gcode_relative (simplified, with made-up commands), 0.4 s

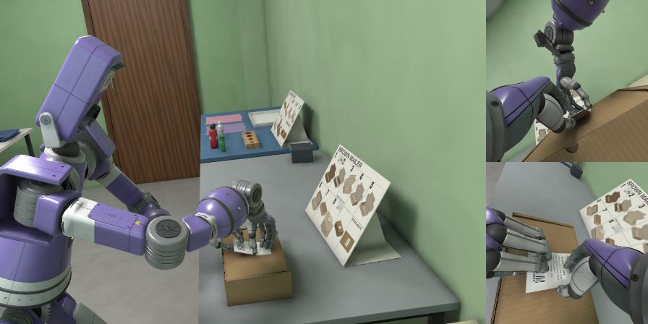R 577 4 104, -10 -14 -99, 56 81 -17, 38, tips 15 20 124, 20 73 125, 4 74 125, -12 74 122. L 512 23 117, 80 0 -60, -60 0 -80, 16, tips 15 -30 124, 21 -61 126, 5 -61 125, -12 -61 122. Base. Camera 489 -1153 779, 5 94 -33, 99 -9 -9

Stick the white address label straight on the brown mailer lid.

T1 G91 G1 X0.0 Y0.0 Z0.0 A0.0 B0.0 C0.0 S39.6
T2 G91 G1 X0.0 Y0.0 Z0.0 A0.0 B0.0 C0.0 S16.6
T2 M100 (thumb) -0.9 -1.3 0.0
T2 M100 (middle) -1.0 0.1 1.0
